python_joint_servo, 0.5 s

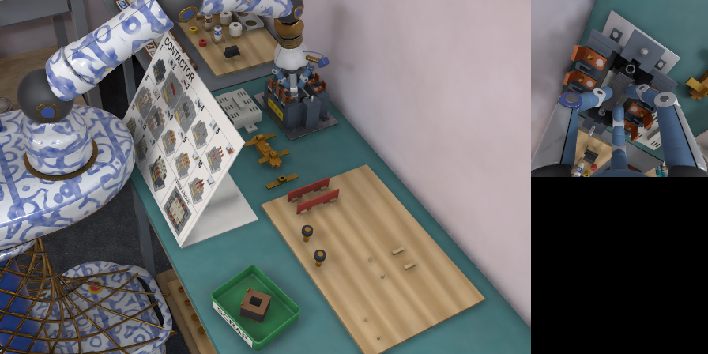R joints 11 52 23 72 -24 52 -165, 673 20 937, 15 -1 -99, -99 -3 -15, 24, tips 0 -20 146, 18 9 146, -18 8 146. Torso joints 575. Base. Camera -57 -1099 2006, 35 59 -73, 88 -47 4
arm.servo_j([0.195, 0.905, 0.409, 1.256, -0.423, 0.908, -2.887])
arm.gripper.move(0.024)
arm.move_thumb(0.000, -0.020, 0.146)
arm.move_index(0.018, 0.009, 0.146)
arm.move_middle(-0.018, 0.008, 0.146)
torso.move(0.575)
base.move(0.000, 0.000, 0.000)

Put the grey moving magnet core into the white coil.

arm.servo_j([0.197, 0.893, 0.415, 1.244, -0.419, 0.934, -2.892])
arm.gripper.move(0.030)
arm.move_index(0.019, 0.013, 0.148)
arm.move_middle(-0.019, 0.014, 0.148)
